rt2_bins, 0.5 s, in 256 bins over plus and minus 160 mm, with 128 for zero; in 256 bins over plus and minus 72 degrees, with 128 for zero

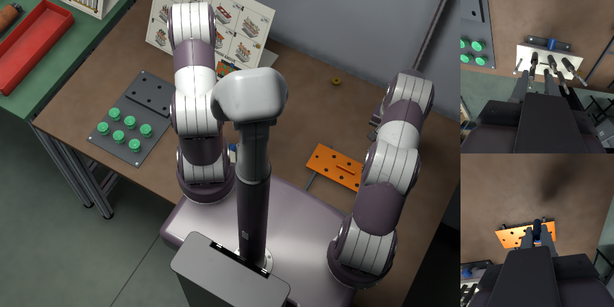R 502 -103 140, 1 -1 -100, 0 -100 1, 18. L 245 315 224, -1 0 -100, 1 -100 0, 36. Base. Camera -373 -176 1573, 38 26 -89, 51 -86 -3

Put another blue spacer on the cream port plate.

0 66 176 185 128 128 128 255 204 108 80 128 127 127 158 128 128 128
